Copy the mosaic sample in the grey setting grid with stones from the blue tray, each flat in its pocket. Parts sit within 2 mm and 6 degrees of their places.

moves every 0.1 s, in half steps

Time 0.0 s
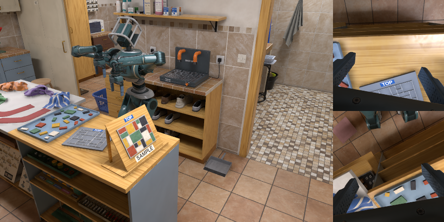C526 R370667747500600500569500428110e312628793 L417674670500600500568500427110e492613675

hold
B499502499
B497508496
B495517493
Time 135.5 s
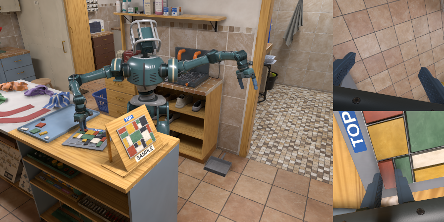C526 R364723622499600500477500403025e337659692 L635650627534593486543471414110e589617703

hold
hold
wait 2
R500492500
R500482500
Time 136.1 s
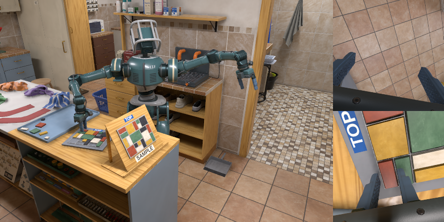C526 R364722623499600501477500403031e337659692 L635650627534593486543471414110e589617703

R500468500
R500460500
R500454500
R500456500
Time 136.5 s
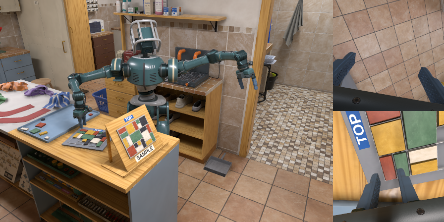C526 R364715622499600500477500403031e336657692 L635650627534593486543471414110e589617703

R500472500
hold
hold
R500500500
hold
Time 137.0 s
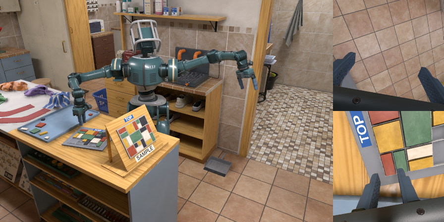C526 R364711622499600501477500403031e336656692 L635650627534593486543471414110e589617703

B497497506
B492491516
R499500502 B487484528
B482477539
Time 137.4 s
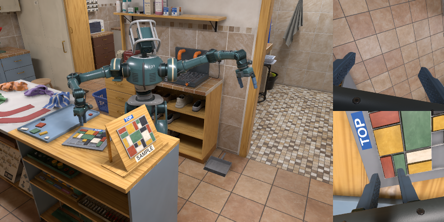C526 R366711621499600501481500402031e335656689 L636650637534593487547471416110e587617711

B478472548
B475468556
B473465561
B471463564
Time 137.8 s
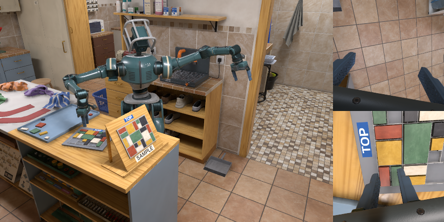C526 R372711617499600500496500400031e331656680 L637650674536593492559471424110e577617740

B470461567
B471462566
B473463563
B475468556
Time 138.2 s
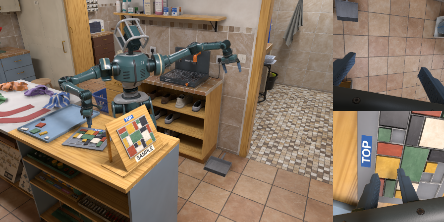C526 R380711614499600500515500401031e328656668 L629650720537593499572471437110e558617773

B478471550
B482477541
B486483530
B491490519
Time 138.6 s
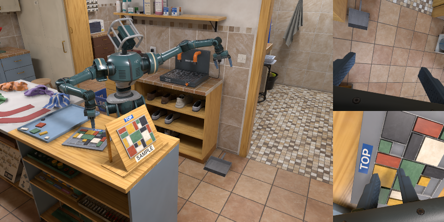C526 R385711612499600500527500404031e327656659 L619650748537593503579471446110e543617792

hold
hold
hold
hold
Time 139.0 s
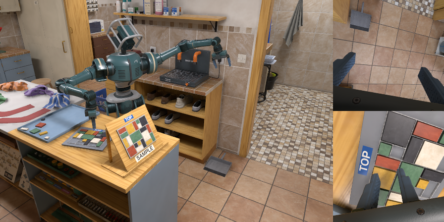C526 R386711612499600500529500404031e327656658 L619650751536593504580471447110e541617794

hold
R488502501
R478504501500502500504
R462506502500510500500
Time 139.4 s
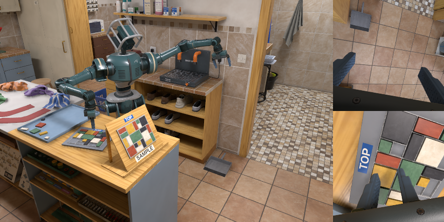C526 R384711612499600500528500404031e326656660 L618650751536593504580471447110e541617794

R447508504500518500510
R429510504500526500500
R416512505500532500506
R405512504500534500500
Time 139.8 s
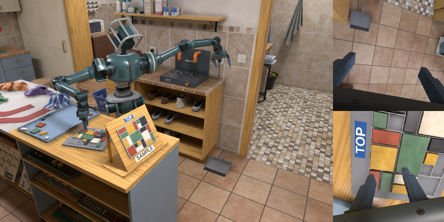C526 R370713613499600500511500401047e317654666 L618650751536593504580471447110e541617794

R398512505500534500506
R395510506500532500500
R395510506500532500506
R395508506500534500500
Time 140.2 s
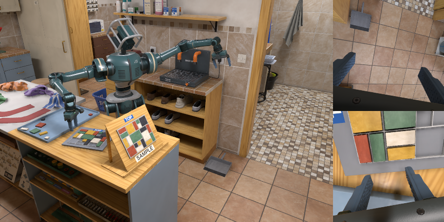C526 R349716614499600500488500401059e308650677 L618650751536593504580471447110e541617794

R395508506500534500506
R394508505500534500500
R395508506500534500500
R398506505500532500500
